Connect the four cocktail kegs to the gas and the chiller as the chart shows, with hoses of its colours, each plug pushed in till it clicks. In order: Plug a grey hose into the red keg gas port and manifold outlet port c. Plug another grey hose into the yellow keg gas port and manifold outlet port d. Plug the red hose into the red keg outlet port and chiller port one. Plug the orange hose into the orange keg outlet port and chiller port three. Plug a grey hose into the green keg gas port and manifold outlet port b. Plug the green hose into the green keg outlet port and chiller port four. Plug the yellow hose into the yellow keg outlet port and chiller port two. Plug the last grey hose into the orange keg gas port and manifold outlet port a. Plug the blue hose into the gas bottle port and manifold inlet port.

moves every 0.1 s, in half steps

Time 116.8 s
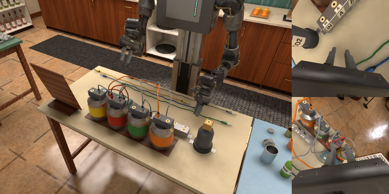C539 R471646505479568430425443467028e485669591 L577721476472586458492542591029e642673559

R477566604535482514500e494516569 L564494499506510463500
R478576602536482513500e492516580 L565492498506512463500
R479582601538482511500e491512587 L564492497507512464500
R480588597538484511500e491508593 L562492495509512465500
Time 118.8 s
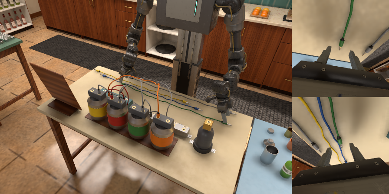C539 R459722571472594520445501417057e477669638 L620722471532593482550499587058e646672543

hold
hold
hold
R498512499505500507464 L497510503497500495467
R497524500508500512500 L496522505492500488500
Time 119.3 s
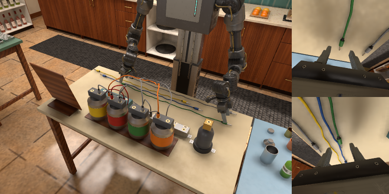C539 R459722571471593520445501417055e476669637 L620723471532593482550500587058e647671543

R494534500511500518500 L496532505490500484500
R496534502510500516500 L497534503490500484500
R497530500510500513500 L499530502492500485500
R497524500508502509500 L502522501493498489500
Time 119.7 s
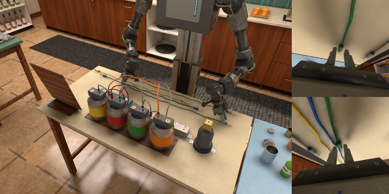C539 R458729571460588527445500417021e469667632 L619729472543587476550500587025e655666531

R492514491 L502512501
R489506485 L502506501
R490508487 L500508500
R497514495 L500514500
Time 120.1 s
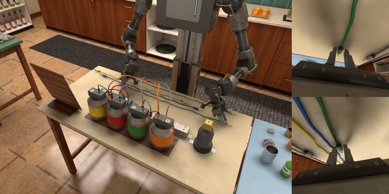C539 R457731569459586529444501417021e468667629 L620731472545586475549500587025e655665529

R500512497 L500512500
hold
hold
R500502500
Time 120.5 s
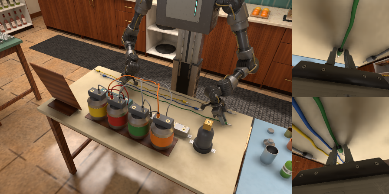C539 R457732569459586529444501417021e469667628 L620732472545586475549500587025e655665528

R500502500500498500479 L500502500500502500475
hold
hold
hold
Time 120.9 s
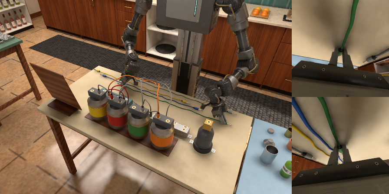C539 R457732569458586528444500417014e468667628 L620732472544586474550500587015e656665528

hold
L500502500
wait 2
R500490500500500500500 L500488500
R500472500497500500500 L498472499
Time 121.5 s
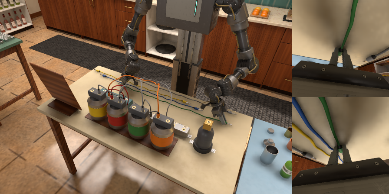C539 R457731569458586528445500417014e468667628 L619731472544586474550500587014e656665528

R500444497487496500500 L497444497495498506500
R500424494476492500500 L497424500490498512500
R500416494467490501500 L498416499486496517500
R498420493462488501500 L498418499484496518500
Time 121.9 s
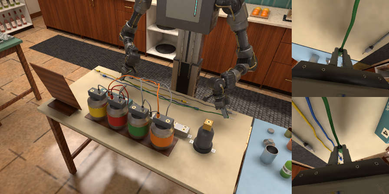C539 R457717568457590511449486415014e464664636 L619717471537588469548510587014e657666536

R498424490460486500500e452458559 L497422495483496520500
R498426487460486500500 L495426496483496520500
R500428487460486497500 L494430495483494523500
R502430489460486497500 L493430496485492524500
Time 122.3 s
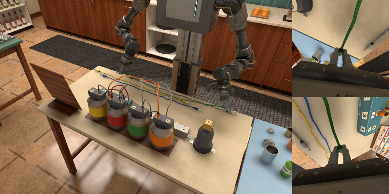C539 R457702565458589482457463418014e455656647 L618703471525589461542526587014e658667544

R502428491460486495500 L494428495485492527500
R501428490460488495500 L494430495485492527500e465516549
R498438487461488493500 L486438488485490529500
R493448484460488492500 L477446480485488532500
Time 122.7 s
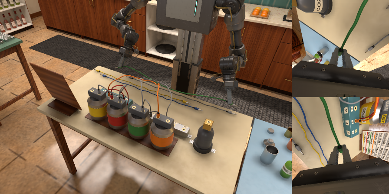C539 R457689563464582456461444427014e448644658 L616689469510588454530542586014e650671554

R492460482462486489500 L462452467487488534500
R484460479461488487500 L450450457487486534500
R478464476465490486500 L434448448488484535500
R475466474466492484500 L422448444492482538500
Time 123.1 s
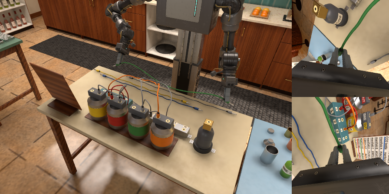C539 R454682559475571434461430440014e439629664 L605679461495585447510553584014e633675553

R474468472470492482500 L410448439494482537500
R474472472476494482500 L402450439496482536500
R471476472479496482500 L398450444497482534500
R471480472482498482500 L395450447497484534500
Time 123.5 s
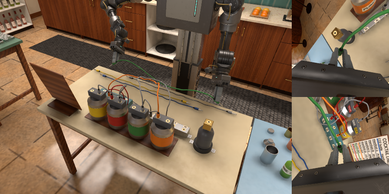C539 R448677553485562423454426450014e431616664 L586670449482580443486555582014e618675539

R471482472484500481500 L393450453498482533500
R471484472487500481500 L392452457500482531500
R472488471490502481500 L388454462501482530500
R474488469491504479500 L385454465502482531500
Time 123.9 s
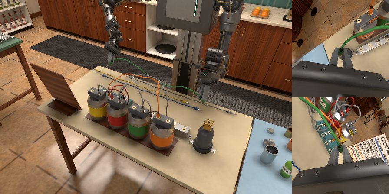C539 R443674548492556418444429457014e428612662 L565660441473575440465550579014e610671525

R475492471493506478500 L384456472501480530500
R474492472494506479500 L384456479502480531500
R475494474495508478500 L383458486504478530500
R477494472497510476500 L383458492504478530500
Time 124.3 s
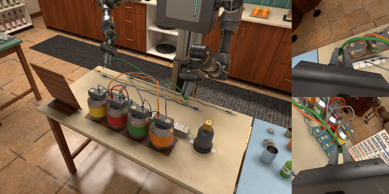C539 R438672542496554416432437463014e427613659 L542652437468571437445540573014e607665510

R478500470497512476500 L382462499505478528500
R478502470498512475500 L383466505505478528500
R481504470499514473500 L378470514505476528500
R479506472501516472500 L380474521505474528500
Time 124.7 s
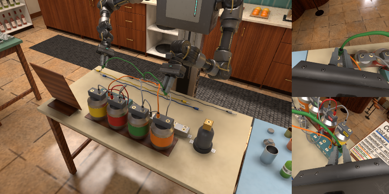C539 R434673536498553415419450470014e427616656 L519646438466566433427526564014e601654495

R484514470502518470500 L380482532505472528500
R484520470502520470500 L387490540505472528500
R487528473502522467500 L394504546503470527500
R488534474500524466500 L405518550502472525500
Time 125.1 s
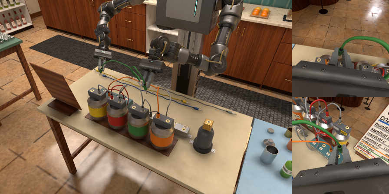C539 R430677530498555416407469482014e428623651 L497645445468562428413510548014e588640485

R490546475500524466500 L420538550497474521500
R491554477499522465500 L436556547494478519500
R493566481495518466500 L458578540493484515500
R494574482492514469500 L474594530491488511500
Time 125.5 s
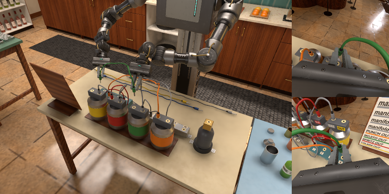C539 R428689526500553415400492495014e432633646 L485657454472555422406501535014e577632485

R496576489493508478500 L490596518492494506500
R498568493495504488500 L498584509493500505500
R498552499 L503562503
R500534500 L503538500
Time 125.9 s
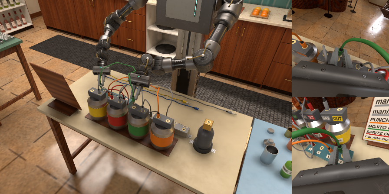C539 R428701524501550413400500498014e438642642 L484672455471551419406500533014e575635489

R502516501 L503516500
L502508501
R500500500501500498500
hold
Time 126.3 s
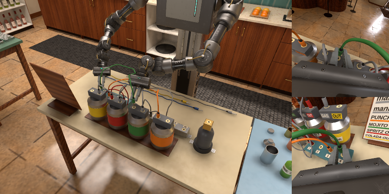C539 R428703525502551414400500498014e438643642 L484674456471551419406500534014e575637490

hold
hold
hold
hold
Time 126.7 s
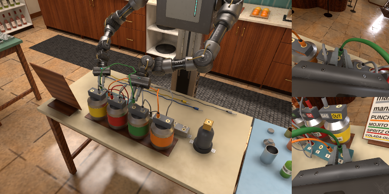C539 R428703525502551414400500498014e438643642 L484674455471551419406500534014e575637490

hold
hold
hold
hold
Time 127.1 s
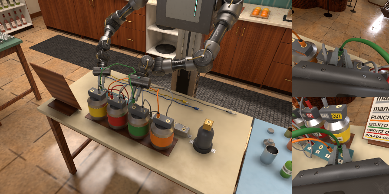C539 R428703524502551414400500498014e438643642 L484674455471551419406500534014e575637490

hold
hold
R501506498 L500502500
R501510498 L498506499
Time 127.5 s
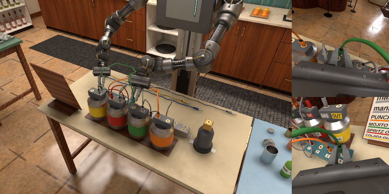C539 R428703524502551414400500498014e438643641 L484674455471551419406500534014e575637490

R501514498 L498510499
R500514500 L500512500
R501512498 L500510500
R501508498 L500508500
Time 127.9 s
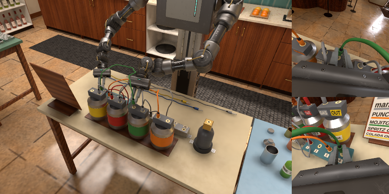C539 R428706524502550414400500498014e439644640 L484676455471551419406500533014e575637491

hold
hold
hold
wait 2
R500510500 L501510498
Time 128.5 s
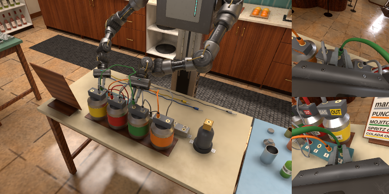C539 R428706524501550414400500498014e440645640 L484676456471552419406500534014e575638491

R500520500 L501520498
R502530501 L500532497
R502534501 L500536497
R500540500 L500540497
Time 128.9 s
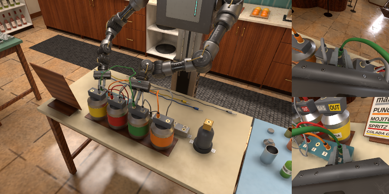C539 R428710524501550413400500498014e441647639 L484680456471551419406499533014e574639493

R500542500 L500540497501500498500
R501538498 L500538497
L500524497
R500512500 L500510497
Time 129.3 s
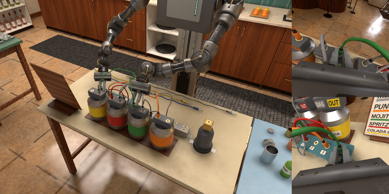C539 R428713524501548412400500498014e443648637 L484683456471549418406499533014e573640495

R501500498 L500500497
R501498498 L500496497
hold
L500496497
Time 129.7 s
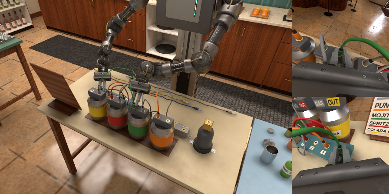C539 R428713524502551414400500498014e442648638 L484683456471552419406500533014e574640494

hold
hold
R501498498500500500514 L500496497499500502515
hold
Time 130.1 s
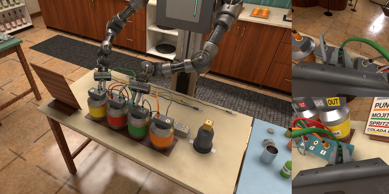C539 R428713524501551414400500498014e442648638 L484683456471552419406500533014e574640494

hold
hold
hold
hold
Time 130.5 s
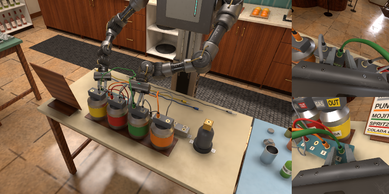C539 R428712524502551414400500498028e442648638 L484682455471551419406500533029e574640494

R499496507 L503496505
R500486516 L507488514
R501474533 L511470528
R500460550 L513446543501500498500
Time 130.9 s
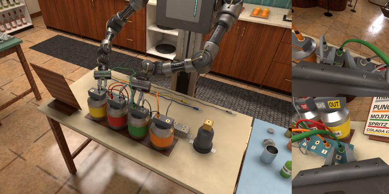C539 R428710527501551414400500498028e441646641 L485680458471551419406500533029e575639492

R500464561502496504500 L510422543503502497500
R499480562505492510500 L501400530504506495500
R502500559510488513500 L494390513504510493500
R500512558512486513500 L495384503505514491500
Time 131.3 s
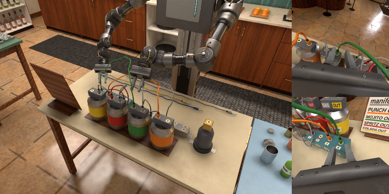C539 R428705539502554416400495494028e438637651 L486662464470554421407502537029e575632486

R499520562515486516500e479456524 L502384504504522493500
R497522571520484517500e478452523 L511388509501528493500
R496524578521484518500 L523398517498534493500
R493522581524484518500 L533414523497538492500
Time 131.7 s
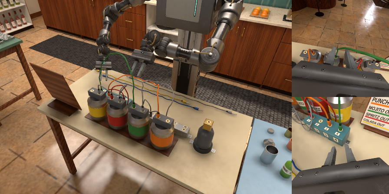C539 R427710552504564423403485483028e434628657 L487640466459557429416506553029e579631483

R490522579524484515500 L546440526493538489500
R489518575525484514500 L555464528491538489500
R486516572524484512500 L561488534489536488500
R487514570524484512500 L567506539490536487500
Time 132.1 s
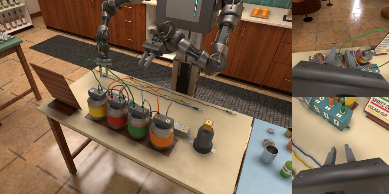C539 R425713567505576435407480469028e430619660 L498631472446557438433515573029e590640485

R485512569524486512500 L573524544490536484500
R485508566525486514500 L577540548489536482500
R483504562524486512500 L578554551490534481500e584556538
R482504561524486512500 L580566551490532478500e589550537
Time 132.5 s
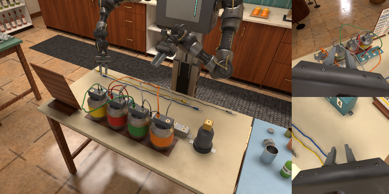C539 R422715581503586449413478457028e427612661 L512638481438559448455527585029e604653493

R482504558525486511500 L580574551491530477500e592544540
R479502556524486512500 L578582551492528475500e594538541
R480500551524486512500 L575584551492528475500e591528538
R481502550524486512500 L573588550494526474500e589520534
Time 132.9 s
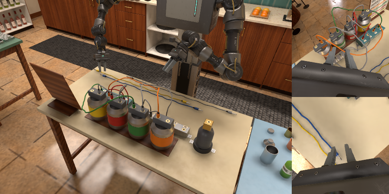C539 R418716592500593463419479446028e425606661 L527653491439566457477538590029e622660501

R481500547525486511500 L572592548496526470500e583512532
R481498544524486512500 L567592547498524469500e575506530
R479498543524486512500 L566594546499522467500e566504528
R480500541524486512500 L563596546499520465500
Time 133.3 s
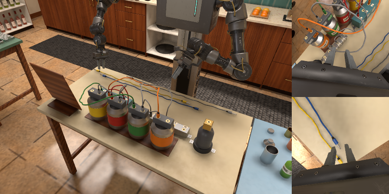C539 R414716601495597478426482435028e424604660 L541671500447577465501542591029e637662507

R480500538524488512529 L559592542502520464528
R483500535524488512500 L554588541502520464500
R483500533522488511500 L550584537504518464500
R484500528521486513500 L544578535506516463500
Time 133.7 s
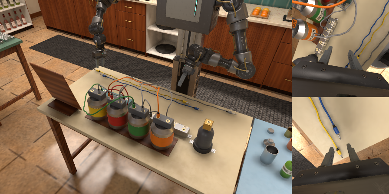C539 R411715608489599493434487426048e424604659 L552688508463588471523539589057e644663511

R485500527521486513500 L541572532507514461500
R485502524521488513500 L538566530507512461500
R483502523519490511500 L533562526508512462500
R486502520519490511500 L530560526511510462500
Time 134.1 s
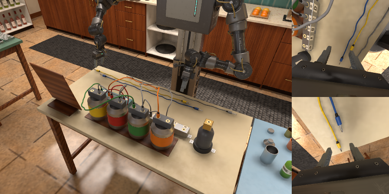C539 R407716612481598505441492420057e424607657 L559702514484596478539526588057e641666516

R487504521519490511500 L529558525514508462500e466518524
R487506521519490511500 L529558525514508462500
R489510519516490512500 L524558521513508466500
R490516515513492509500 L520558520512506471500
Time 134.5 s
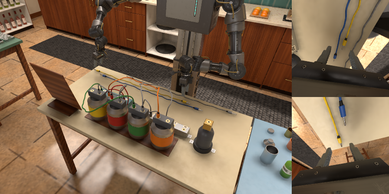C539 R405717616473595515447498415057e424611655 L565714519508599487549507587057e635669522

R494520510510494506500 L512550513507502480500
R498524506 L506538508
R499520502 L503524500
R500512500 L501510498500500500500
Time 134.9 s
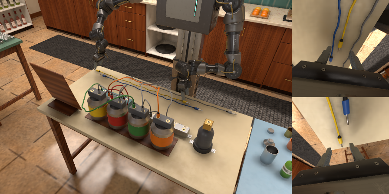C539 R404721618470593519450501414057e426616654 L566722521517598490550500587057e632671526

hold
L500500500
hold
R500500500500500503468 L500502500500500500466
R498510499503500508500 L499510502497502495500
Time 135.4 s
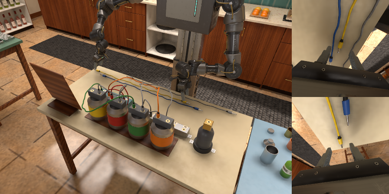C539 R404722618469593519450501414053e426616654 L566723520517598490550500587056e632671526

R498524499507500514500 L496522502492504488500
R498534499510500516500 L496532502489506482500
R497538500510500516500 L496536502489506482500
R497536500508500515500 L497534500492506485500
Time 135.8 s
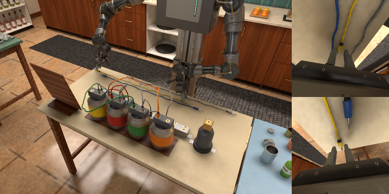C539 R403727618460589524450501414025e428624651 L566728521526595483553500585023e627671524

R497528500507500511500 L500528500495504490500
R502520501 L503518500
R500512500 L502512501498500499500
hold
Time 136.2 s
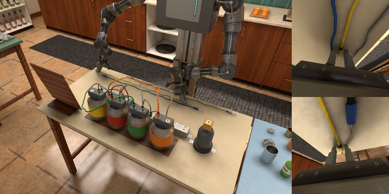C539 R403732618456586526450501414025e430628649 L566732521530593481554500584023e624671524

R500504500 L500504500
R500502500
R500502500500500500475 L500504500502500501477
hold
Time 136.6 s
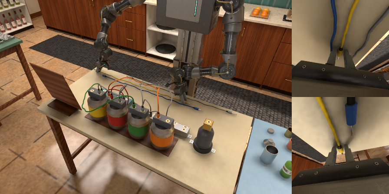C539 R403732618456586526449500414024e430629649 L566733521530593480554500584018e624671524

hold
hold
hold
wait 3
R502490501500500500500 L500490503
